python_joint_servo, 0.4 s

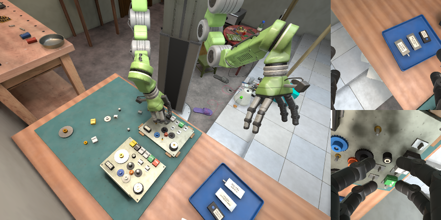R joints -26 8 42 65 72 -131 -105, 488 117 918, -5 42 -90, -99 -13 -1, 26, tips 18 -21 147, 18 21 146, -18 20 146, -18 -20 146. L joints 31 -17 83 74 42 -124 135, 508 469 1121, 53 36 -77, 56 -83 0, 126, tips 18 74 147, 18 -74 147, -18 -74 147, -18 74 147. Torso joints 713. Base. Camera 886 219 1518, -58 -16 -80, -35 93 8
right.servo_j([-0.461, 0.139, 0.726, 1.141, 1.263, -2.295, -1.833])
right.gripper.move(0.026)
right.move_thumb(0.018, -0.021, 0.147)
right.move_index(0.018, 0.021, 0.146)
right.move_middle(-0.018, 0.020, 0.146)
right.move_ring(-0.018, -0.020, 0.146)
left.servo_j([0.550, -0.295, 1.455, 1.284, 0.728, -2.171, 2.363])
left.gripper.move(0.126)
left.move_thumb(0.018, 0.074, 0.147)
left.move_index(0.018, -0.074, 0.147)
left.move_middle(-0.018, -0.074, 0.147)
left.move_ring(-0.018, 0.074, 0.147)
torso.move(0.713)
base.move(0.000, 0.000, 0.000)

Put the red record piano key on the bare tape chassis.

right.servo_j([-0.347, -0.111, 0.923, 1.195, 1.562, -2.624, -1.920])
right.move_thumb(0.018, -0.021, 0.146)
right.move_index(0.018, 0.022, 0.147)
right.move_middle(-0.018, 0.021, 0.147)
right.move_ring(-0.018, -0.021, 0.147)
left.servo_j([0.550, -0.294, 1.454, 1.283, 0.726, -2.169, 2.362])
